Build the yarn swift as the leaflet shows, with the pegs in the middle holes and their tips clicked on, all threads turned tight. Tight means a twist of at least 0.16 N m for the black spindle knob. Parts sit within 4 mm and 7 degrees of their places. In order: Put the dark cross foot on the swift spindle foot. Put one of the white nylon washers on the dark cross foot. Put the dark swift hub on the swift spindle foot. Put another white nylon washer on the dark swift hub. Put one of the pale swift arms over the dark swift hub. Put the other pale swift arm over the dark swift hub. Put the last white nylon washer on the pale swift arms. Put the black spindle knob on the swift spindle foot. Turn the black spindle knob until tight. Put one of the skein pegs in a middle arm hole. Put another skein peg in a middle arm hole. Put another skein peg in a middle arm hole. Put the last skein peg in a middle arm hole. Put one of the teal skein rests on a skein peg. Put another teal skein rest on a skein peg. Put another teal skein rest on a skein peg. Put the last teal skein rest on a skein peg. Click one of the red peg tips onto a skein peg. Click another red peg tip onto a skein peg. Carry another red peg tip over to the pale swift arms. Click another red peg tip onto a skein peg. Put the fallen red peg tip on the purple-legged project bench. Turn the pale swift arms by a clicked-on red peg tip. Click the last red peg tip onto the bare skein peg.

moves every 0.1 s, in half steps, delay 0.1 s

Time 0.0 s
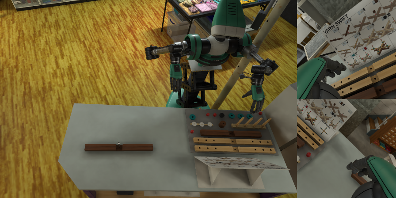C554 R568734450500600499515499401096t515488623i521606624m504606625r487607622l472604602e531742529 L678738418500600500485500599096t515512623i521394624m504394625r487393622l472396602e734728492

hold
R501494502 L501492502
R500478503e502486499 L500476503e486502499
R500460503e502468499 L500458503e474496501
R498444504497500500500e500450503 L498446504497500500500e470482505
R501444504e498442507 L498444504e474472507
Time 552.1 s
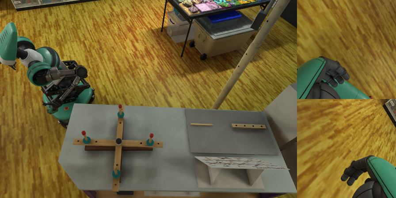C554 R156934646519598493447516583037t514521624i524573625m507572625r490540566l479539560e242862639 L304894500436542564512423563052t515487624i521420625m504419625r488420621l473417610e387812540

R649674321452540503500e568520462
R654642327453540498500e563514463
R650610341458540494500e556510467
R636580361465538494500e549506471
R617556384471532491500e540504476
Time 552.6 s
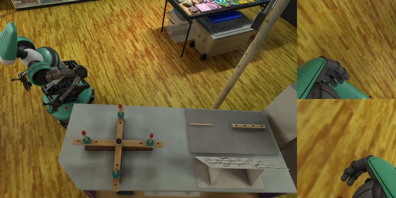C554 R196973599509585449479552583037t514521624i524573625m507572625r490540566l479539560e260867628 L304894500436542564512423563052t515487624i521420625m504419625r488420621l473417610e387812540

R592536414479524492500e529502482
R559520443486516493500e518500490
R530510471492508497500e507500496
hold
hold
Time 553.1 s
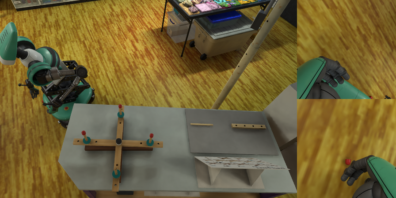C554 R210979585506579438492562578037t514521624i524573625m507572625r490540566l479539560e265868625 L304894500436542564512423563052t515487624i521420625m504419625r488420621l473417610e387812540

hold
hold
hold
R500500503
hold
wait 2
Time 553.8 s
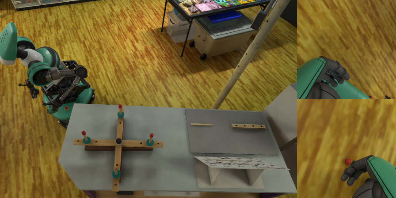C554 R210979585506579439492562578037t514521624i524573625m507572625r490540566l479539560e265868625 L304894500436542564512423563052t515487624i521420625m504419625r488420621l473417610e387812540

Rt501508500i497511501m498508501r500499503l501500504
Ri497510501m498510502r499501505l501501505
Ri497511501m498510502r498501505l499500505
Rt500503500i500510500m499510501r498501505l499501505
Ri501510500m499510501r499501506l499501505
Ri501510499m500510500r500502506l499501505
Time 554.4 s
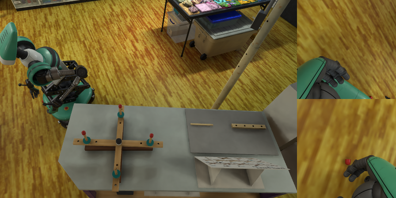C554 R210979585506579439492562578045t515529625i522589626m504588627r488541573l478540567e265868625 L304894500436542564512423563052t515487624i521420625m504419625r488420621l473417610e387812540

Ri501510499m500509500r500502506l499502505
Ri501510498m500508499r500502506l500502505
Ri501510498m500507499r500503506l500502505
Ri501510497m500507498r500503506l500503505
Ri501510497r500503506l500503505
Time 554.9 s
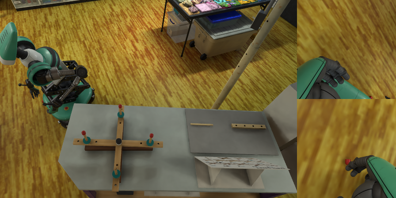C554 R210979585506579439492562578058t515529625i523605624m504600626r488545583l477542575e265868625 L304894500436542564512423563052t515487624i521420625m504419625r488420621l473417610e387812540

Ri501510496r500504505l500503505
Ri501510496r500504505l499503505
Ri500510495r500504505l499503504
Ri500509495r500505505l499503504
Ri500507496r500505505l499502503
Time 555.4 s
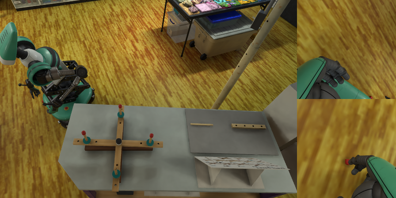C554 R210979585506579439492562578068t515529625i524620617m504603625r488550591l476547582e265868625 L304894500436542564512423563052t515487624i521420625m504419625r488420621l473417610e387812540

Ri501507495r500505505l500501503
Ri500505497m500507499r500496501l501497500
Ri501506495r500496501l502497500
Ri501507495m500506499r500496501l501497500
Ri501505496m500504500r501496501l501497500
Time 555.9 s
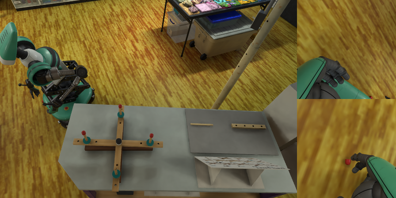C554 R210979585506579439492562578076t515529625i525630610m504609624r488550596l477545584e265868625 L304894500436542564512423563052t515487624i521420625m504419625r488420621l473417610e387812540

Ri501506495r501496500l502497500
Rr500496500l501497500
Ri500504496r500496500l502497500
Ri500504496r501496500l501497500
Ri500504496r501496500l502497500
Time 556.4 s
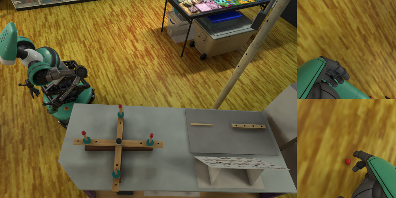C554 R210979585506579439492562578080t515529625i526636605m504612625r489544596l479541584e265868625 L304894500436542564512423563052t515487624i521420625m504419625r488420621l473417610e387812540

Ri501505495r501496500l501497500
Ri501504495r500495500l501497500
Rr500496500
Ri500502497r500497501l501499501
R500502500t500499500
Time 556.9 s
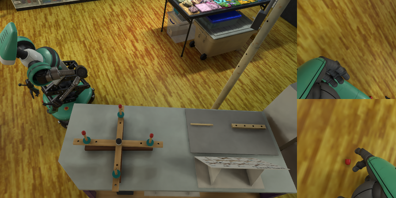C554 R210979585506579439492562578083t515529625i527642598m504612625r490538597l481537585e265868625 L304894500436542564512423563052t515487624i521420625m504419625r488420621l473417610e387812540

R503510500e490500504
R507522499497502500500r500500502l500500501e477502510
R511534498494502500500e468504509
R516544500493502498500l500500501e466506503
R516548500492502499500r500501502l500500501e468510491
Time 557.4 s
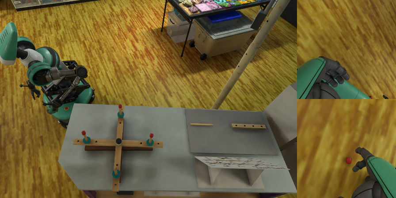C554 R212985585506577436493564576084t515528625i527643597m504612625r490537599l481537586e259868626 L304894500436542564512423563052t515487624i521420625m504419625r488420621l473417610e387812540

R514548501492502499500e473512481
R516546500l500500501e476514473
R514544498494500500500r500500502l500500501
R511534498494502500500l500500501
R508524501l500500501
